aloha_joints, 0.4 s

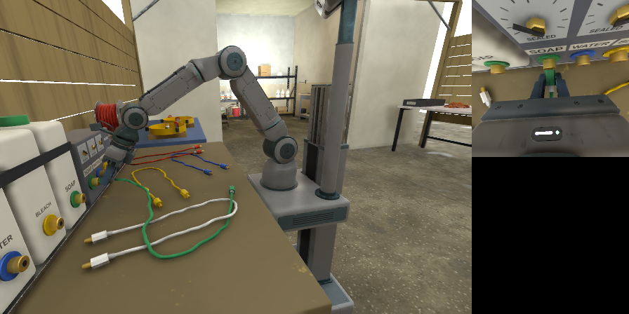R joints -7 27 5 94 -12 29 20, 688 102 79, 51 3 -86, 0 -100 -4, 21. Torso joints 410. Base. Camera 411 800 350, -19 -93 -32, -98 21 -3
[-0.117, 0.475, 0.085, 1.646, -0.203, 0.499, 0.344, 0.19, 0.410, 0.000, 0.000, 0.000]

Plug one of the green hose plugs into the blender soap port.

[-0.112, 0.497, 0.087, 1.615, -0.202, 0.497, 0.337, 0.00, 0.410, 0.000, 0.000, 0.000]
